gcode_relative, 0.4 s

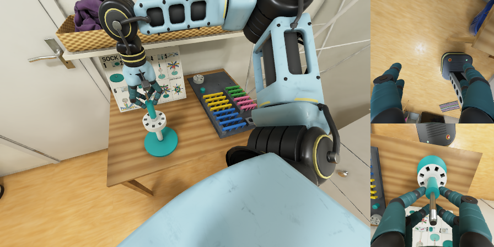R 440 -137 273, 0 1 -100, 19 98 1, 19, tips 19 -17 131, 19 18 131, -19 6 127, -19 -6 127. L 354 378 236, 0 0 -100, 0 -100 0, 112, tips 19 66 131, 19 -66 131, -19 -66 131, -19 66 131. Base. Head -38 54. Camera 111 -44 572, 46 -36 -81, -62 -79 0

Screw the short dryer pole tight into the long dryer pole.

T1 G91 G1 X-1.2 Y9.8 Z-0.2 A0.0 B0.0 C29.7 S33.2
T1 M100 (thumb) 0.1 -11.8 1.8
T1 M100 (index) 0.0 12.9 2.3
T1 M100 (middle) 0.0 15.5 4.0
T1 M100 (ring) 0.0 -14.3 4.0
